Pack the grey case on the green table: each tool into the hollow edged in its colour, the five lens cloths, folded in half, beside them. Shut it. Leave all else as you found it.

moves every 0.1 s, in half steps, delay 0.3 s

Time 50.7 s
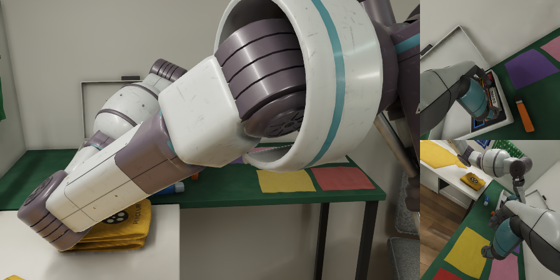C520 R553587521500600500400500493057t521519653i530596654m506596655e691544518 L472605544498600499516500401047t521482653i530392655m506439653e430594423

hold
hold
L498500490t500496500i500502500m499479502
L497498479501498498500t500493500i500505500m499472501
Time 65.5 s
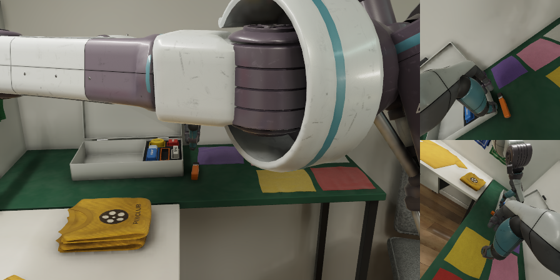C520 R553587521500600500400500493057t521519653i530596654m506596655e691544518 L488600534499600500499500400034t521469654i530415655m506415655e408526425

hold
hold
Lt500504501i499494502m500505497
Lt500518502i497480502m501520483
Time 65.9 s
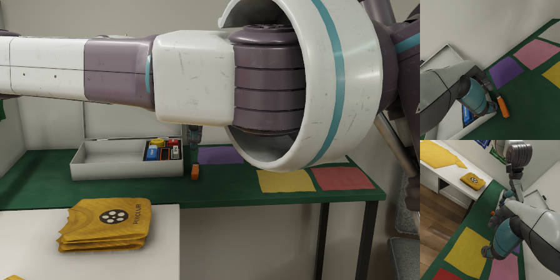C520 R553587521500600500400500493057t521519653i530596654m506596655e691544518 L488600533500600500498500400034t521469654i530415655m506415655e408526425

Lt500529501i494470500m502530460
Lt500538497i493464496m502522454
Lm502510459
Lt500517497m501503480
hold
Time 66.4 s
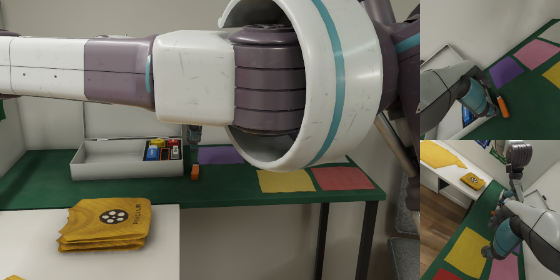C520 R553587521500600500400500493057t521519653i530596654m506596655e691544518 L488600533500600500498500400055t521491656i526390657m507442625e408526425

Lm500499496
hold
hold
hold
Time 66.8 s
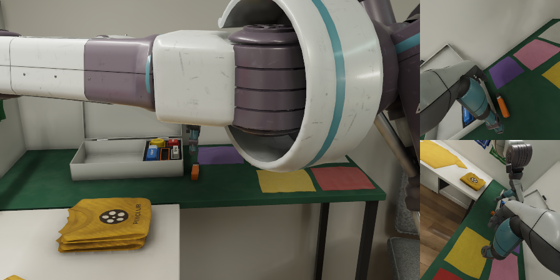C520 R553587521500600500400500493057t521519653i530596654m506596655e691544518 L488600533500600500498500400085t521514652i522371653m509447596e408526425

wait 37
L500506500t500492502i499509502
L499512502t500490502
L499522502
L499528502t500498501i500503501
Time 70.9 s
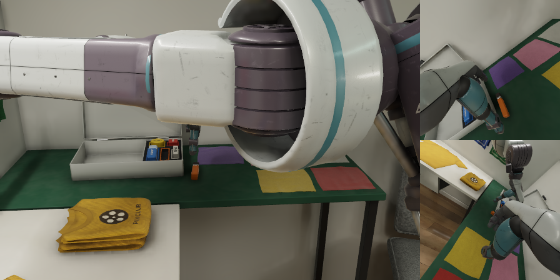C520 R553587521500600500400500493057t521519653i530596654m506596655e691544518 L488600534500600500498500400083t521513652i522373653m509445593e408526425

L499534502t500496501i500506501m500501497
L497536503t500499499i500501499m500501500e502514504
L499540502t500499500i500499500e505512509
L499538502t500498500i500501501m500500498e503516505
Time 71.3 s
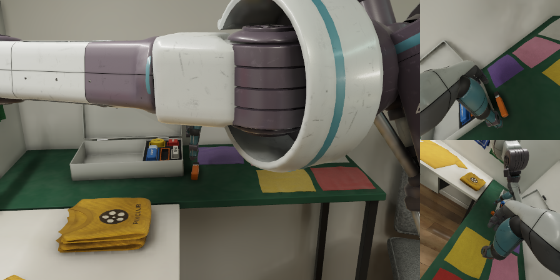C520 R553587521500600500400500493057t521519653i530596654m506596655e691544518 L488605534500600500498500400072t521506654i521382655m509445592e408530425

L500538500t500504499i500499500m500499501
L500538500t500502499i500498499
L500536500t500501500i500499500m500500501
L500530500t500494501i500505501m500500496
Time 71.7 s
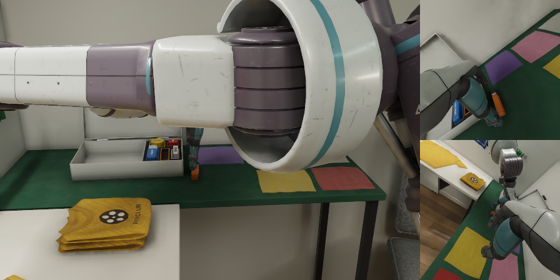C520 R553587521500600500400500493057t521519653i530596654m506596655e691544518 L488614534500600500498500400070t521504654i521382656m509446592e408533427

L500524500t501491501i501509501
L500518500m500500496
Lm500500496
Lt500507499i500492499m500500504
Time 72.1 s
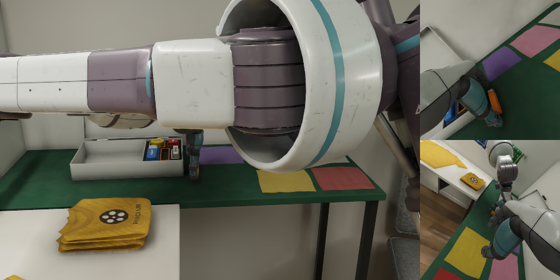C520 R553587521500600500400500493057t521519653i530596654m506596655e691545518 L488620534500600500498500400061t522498655i522388656m509445589e409537427

hold
hold
L502500501t500502499i500499499m500500502
L500500503t500498499i500503499
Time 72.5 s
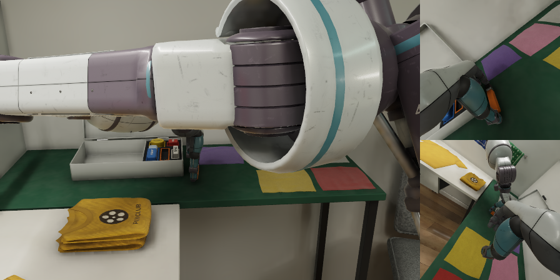C520 R553587521500600500400500493057t521519653i530596654m506596655e691545518 L488621534500600500498500400069t522503654i522382655m509446592e409538427

Lt500497500
Lt500495500i500505500
Lt500495500i500506500
Li500506500
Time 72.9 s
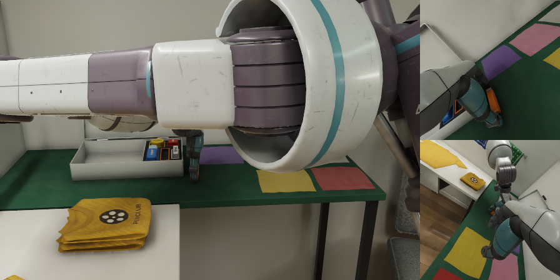C520 R553587521500600500400500493057t521519653i530596654m506596655e691545518 L488621535500600500498500400067t522502653i522384654m509446593e409538427

Lt500496500i500506500
Lt500495500i500506500
Lt500498500i500503500
Lt500495500i500506500m500500498
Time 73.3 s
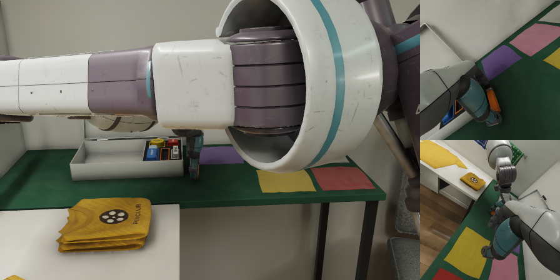C520 R553587521500600500400500493057t521519653i530596654m506596655e691545518 L488621535500600500498500400058t522496653i522391654m509446593e409538427

Lt500493501i500508501m500501496
hold
Lt500491500i501509500m500500496
L500498500m500500496
L500492500m500500496
L502482501i500508500m500500496
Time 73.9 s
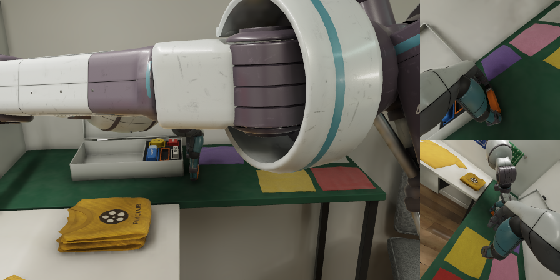C520 R553587521500600500400500493057t521519653i530596654m506596655e691545518 L488621535500600500498500400057t522496654i521392655m509447589e409538427

L502470501e499478502
L502460501m500500496e497470500
L500450500
L501444498497500500500m500499497
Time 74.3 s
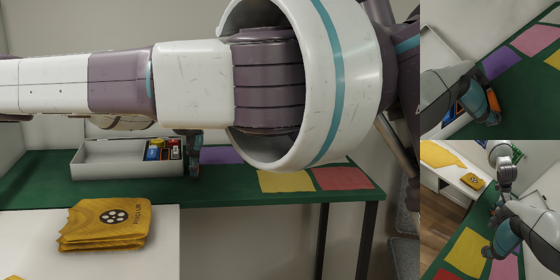C520 R553587521500600500400500493057t521519653i530596654m506596655e691544518 L488618535500600500498500400057t522496653i521392654m509446584e409536427

L497438503
L493442505
L475456511500496500500m500499498e495472491
L459472518500494500500e493476486
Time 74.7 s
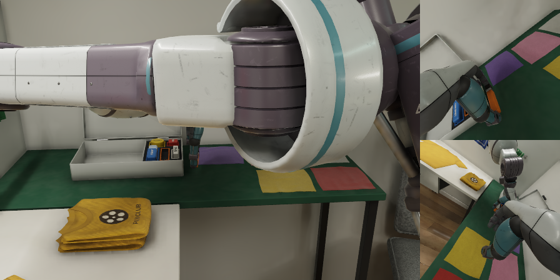C520 R553587521500600500400500493057t521519653i530596654m506596655e691544518 L488608535500600499498499400057t522496653i521392654m509446580e408530427

L447486523500494500500
L444496526500494500500
L444502526500494500500
L444502526502494501500
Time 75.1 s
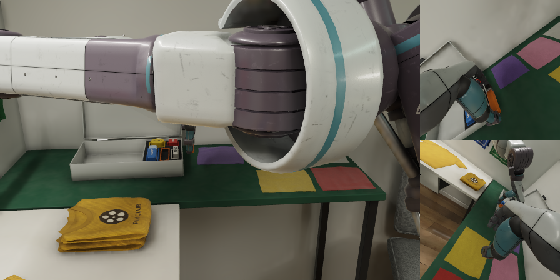C520 R553586521500600500400500493057t521519653i530596654m506596655e691544518 L481599538500600500501500400057t522496653i521392654m509444578e407525424

L444506523502494501500
L448512522502494501500e496498492
L464524514
L482532509
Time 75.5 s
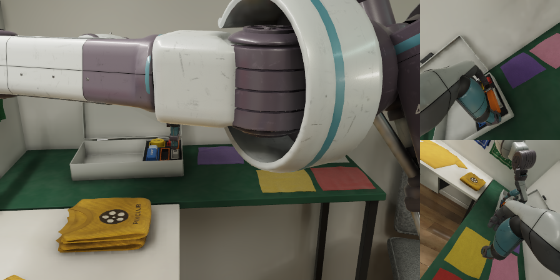C520 R553587521500600500400500493057t521519653i530596654m506596655e691544518 L469600543500600500505500400057t522496653i521392654m509444578e407526422

L495532503
L499522502
L500510500
L501504498
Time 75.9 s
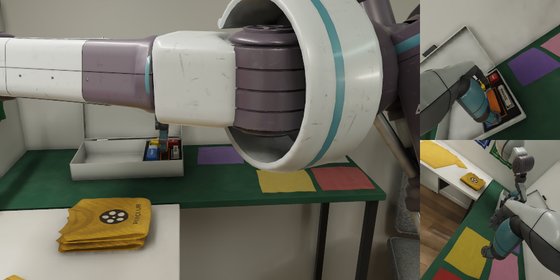C520 R553587521500600500400500493057t521519653i530596654m506596655e691544518 L464605545499600500507500400057t522496653i521392654m509444578e407528422

hold
hold
L500502500498498499500
L500504500
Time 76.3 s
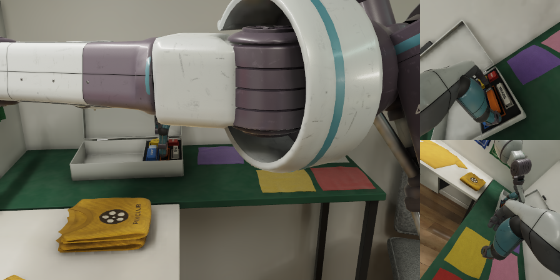C520 R553587521500600500400500493057t521519653i530596654m506596655e691544518 L464607545499600500507500400057t522496653i521392654m509444578e407529422

L500506500497500497500t499491501
L500508500496500499500
L500508500
L500508500
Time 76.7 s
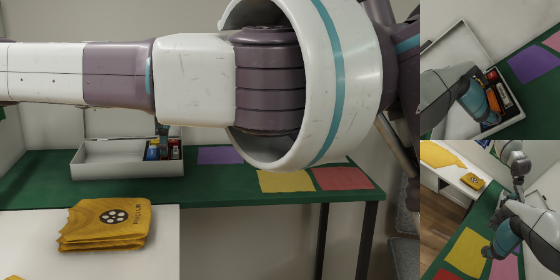C520 R553587521500600500400500493057t521519653i530596654m506596655e691544518 L464608545500600499508499400057t522496653i521392654m509444578e407529423

L500506500
L500506500
hold
hold
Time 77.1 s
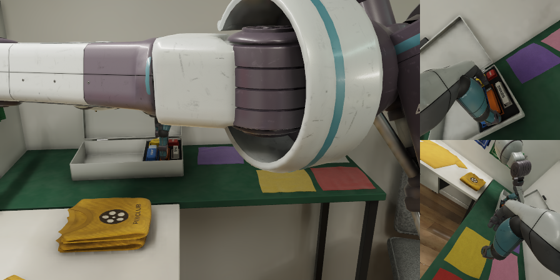C520 R553587521500600500400500493057t521519653i530596654m506596655e691544518 L464609545500600498508498400057t521496653i521392654m509444578e407530424

L500502500500498500500
L502502501
hold
hold
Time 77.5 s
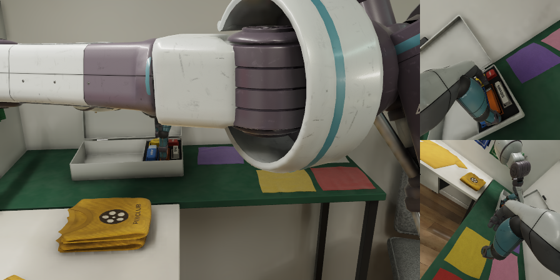C520 R553587521500600500400500493057t521519653i530596654m506596655e691544518 L464610545500600498508498400057t521496653i521392654m509444578e407530423

hold
Lt499504500i499495500
Lt499503500
Lt499503500
Lt499505500i499495500
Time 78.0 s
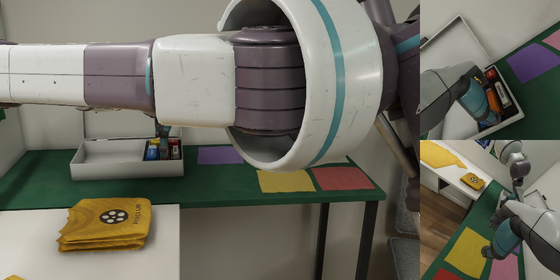C520 R553587521500600500400500493057t521519653i530596654m506596655e691544518 L464610545500600498509498400059t520497653i521392654m509444578e407530424

Lt499505499i500495499
Lt499507499
Lt500507499i501500500
Lt500508499i500502501
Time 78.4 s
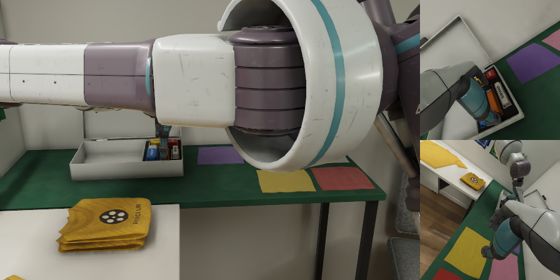C520 R553587521500600500400500493057t521519653i530596654m506596655e691544518 L464610545500600498508498400064t519499654i520385654m509444578e407530424

Lt501507499i500503501
Lt502504499i500504500
Lt502502499i500502500
Li500501500
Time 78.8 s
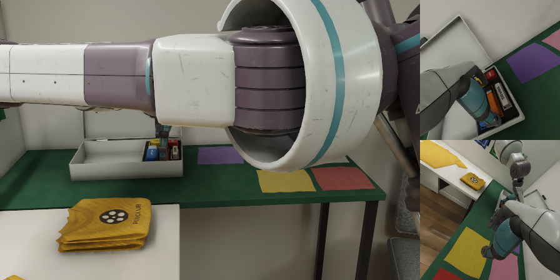C520 R553587521500600500400500493057t521519653i530596654m506596655e691544518 L464610546500600498508498400067t519503653i520386654m509444578e407530424

Rt500502500i500499500m500498500 L500498500t502498500i500499500
R500504500m500499500 L500490500t502495501
R500508500t501510499i500494499m500497499 L500478500t501495501i501498500
R500514500t500502500i500498500m500498500 L500462500t499498501i501499500e500478500
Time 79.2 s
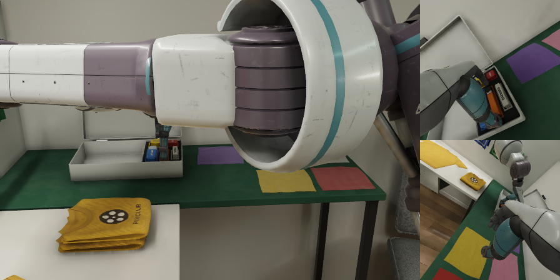C520 R553587521500600500400500493055t521520653i530596654m506596655e691544518 L464609545500600498508498400067t521503653i520387654m509444578e407530424

R500518500t500506500i500496500m500497500 L498452499t498500500i503499500e498472496
R500522500t499497501i500501501m500499501 L495440491i506500500e494468485
R500526500 L490434478500498500500i506500500e489468470
R500528500500502500500t500497500 L481440458500496500500i505500500
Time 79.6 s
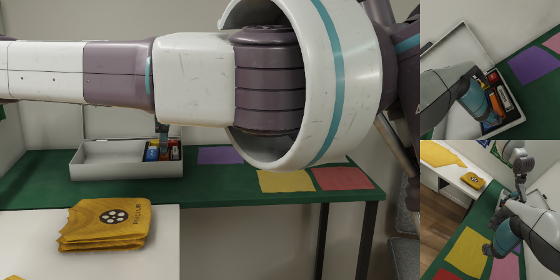C520 R553590521500600500400500493046t522526653i530592654m506593654e691545518 L464601545500600498508498400064t521500653i522386654m509444578e407526423

R500530500 L475454440500492500500i503499500
R500530500 L468468429500490500500
R500530500 L467476425500490500500i501500500
R500530500500502500500 L468482423498492499500i501500500e484490419
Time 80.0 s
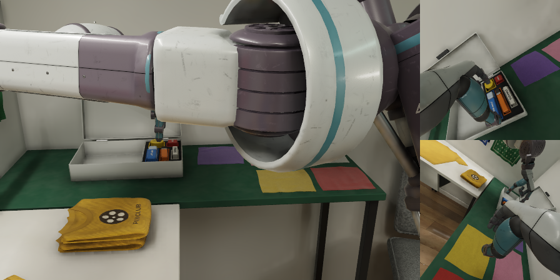C520 R553596521500600500400500494050t521523653i530593655m506593655e692547517 L460590536500600499513499401065t520500653i529386654m509444578e404521414

R500530500 L468482423500492500500
R500532500 L468482423499492502500
R500530500 L466482422499492502500
R499530502 L467480425498492499500
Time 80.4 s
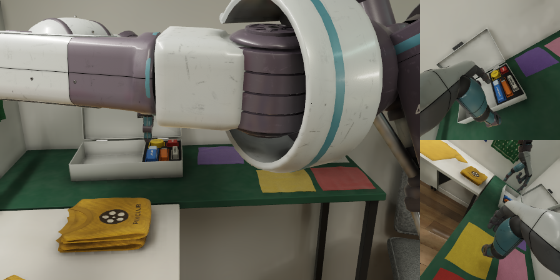C520 R553602521500600500400500495050t521523653i530593655m506593655e692549516 L453586520500600500519500402065t520500653i530385654m509444578e400520396

R499530502500502500500 L466480425498492499500
R500530500 L467482425500492500500
R500530500 L467482425500492500500e508500410
R500530500 L468482426500492500500e511498412
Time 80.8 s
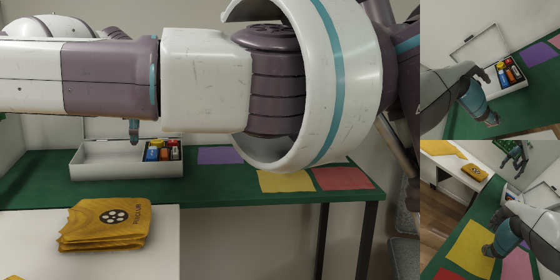C520 R553608521500600500400500495050t521523653i530593655m506593655e692552516 L446582504500600500524500403065t520500653i530385654m509444578e399521378

R500530500 L470482430499492502500
R500526500501502498500 L473488438497492500500
R499518502e499500502 L477486449498494499500
R500514500 L482492462500496500500
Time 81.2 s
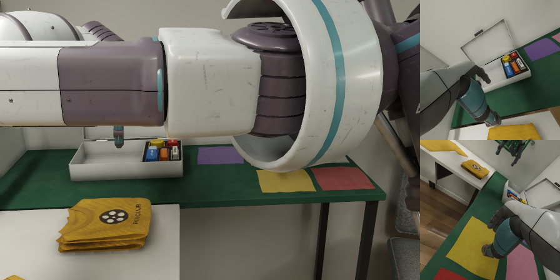C520 R553614521500600499400500495050t521523653i530593655m506593655e692554515 L441579490500600500529500404065t520500653i530385654m509444578e402521359

R502510501 L488494474
R502506501 L495496488
L498498496
hold
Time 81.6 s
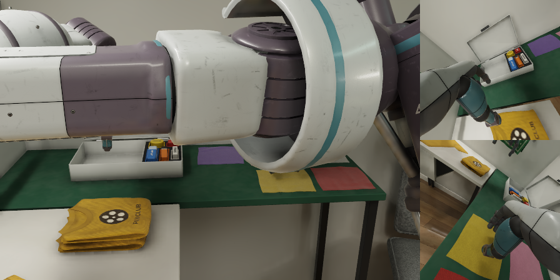C520 R553617521500600500400500496050t521523653i530593655m506593655e691554515 L437577481500600501532501405065t520500653i530385654m509444578e404522348

hold
R498502499
R500504497
R501510498
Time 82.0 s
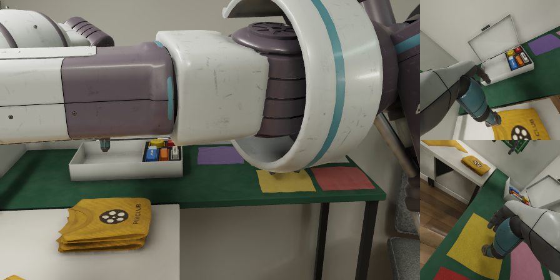C520 R553617521500600500400500496050t521523653i530593655m506593655e691554515 L437577481500600500532500405065t520500653i530385654m509444578e404523347

R503512500
R501514498
R501516498
R501516498
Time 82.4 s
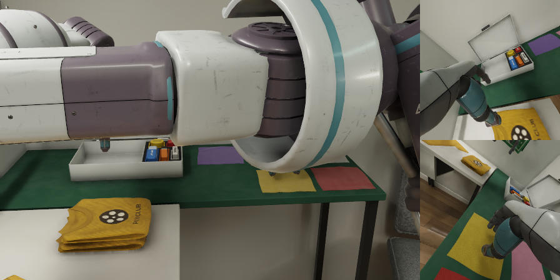C520 R553619521500600500400500496050t521523653i530593655m506593655e691555515 L437577481500600500532500405065t520500653i530385654m509444578e404522347

R501514498500500497500
R501510498
R500506500
R500504500
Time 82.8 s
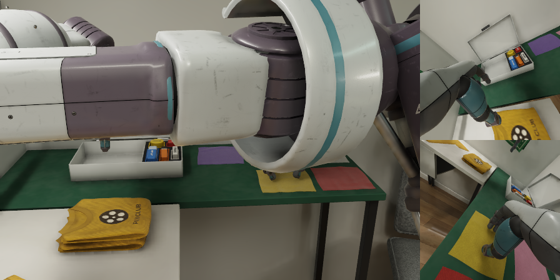C520 R553622521501600500400501496050t521523653i530593655m506593655e691556515 L437577481500600500532500405065t520500653i530385654m509444578e404522347

hold
R500504500500500500500
Rm500500499
hold
R500504500500500497500
hold
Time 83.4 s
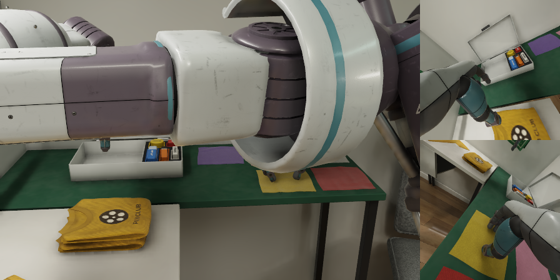C520 R553622521501600500400501496049t521523653i530592655m506593654e691556515 L437577481500600500532500405065t520500653i530385654m509444578e404522347

Ri500501500
R501506498500500497500
hold
Ri501502500
Rt500502500i501499500m500499500
Rt500505500i500496500m500496500
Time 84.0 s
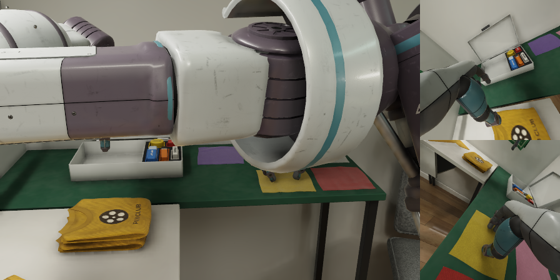C520 R553622521502600500400502497048t522524653i530593654m506592654e691557515 L437577481500600500532500405065t520500653i530385654m509444578e404522347

hold
Rt500504500i500496500m500496500
Rt500504500i500495500m500496500
Rm500496500
Rt500504500i501500500m500496501
Rt500504500m500496501
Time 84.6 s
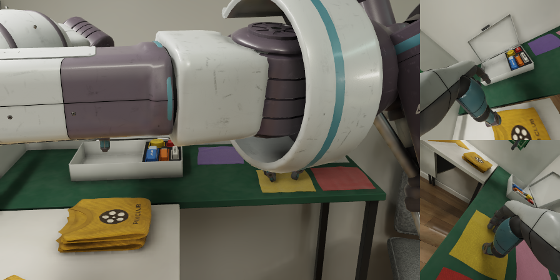C520 R553622521502600500400502497040t522529653i529591655m506587654e691557515 L437577481500600500532500405065t520500653i530385654m509444578e404522347

Rt500504500m500496500
Rt500504500m500494500
Rt499504500m500494500
Rm500495500
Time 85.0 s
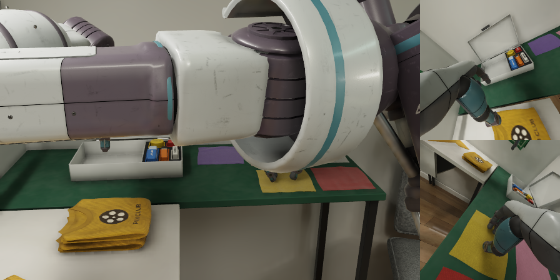C520 R553622521502600500400502497034t522533653i530592655m506583655e691557515 L437577481500600500532500405065t520500653i530385654m509444578e404522347

Rt500504500m500494500
Rt500504500m500494500
Rt500504500m500494500
Rt500504500m500494499
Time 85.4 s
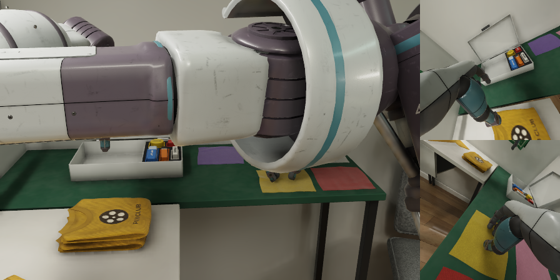C520 R553622521502600500400502497025t521538653i530592654m506575655e691557515 L437577481500600500532500405065t520500653i530385654m509444578e404522347

Rt500504500m500494499
Rt500504500m500494499
Rt500504500m500495500
Rt500504500m500495500
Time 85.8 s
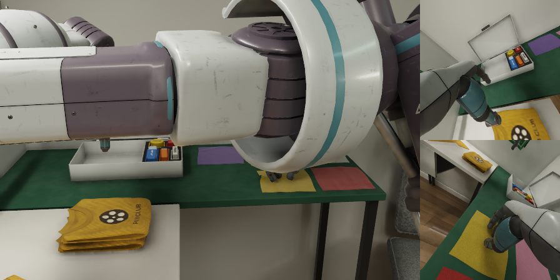C520 R553622521502600500400502497017t522543653i530592654m506568654e691557515 L437577481500600500532500405065t520500653i530385654m509444578e404522347

Rt500504500m500495500
Rt500504500m500496500
Rt500504500
Rt500504500
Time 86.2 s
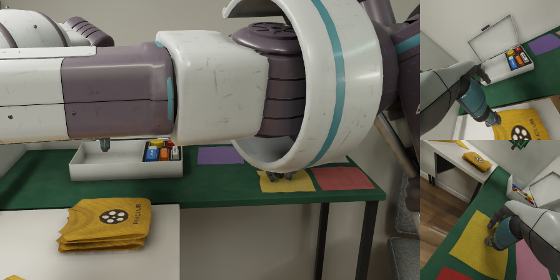C520 R553622521502600500400502497010t522547653i530592654m506563654e691557515 L437577481500600500532500405065t520500653i530385654m509444578e404522347

Rt500504500
Rt499505500
Rt500504499i500498500m500498499
Rt500507497i500496499m500497498
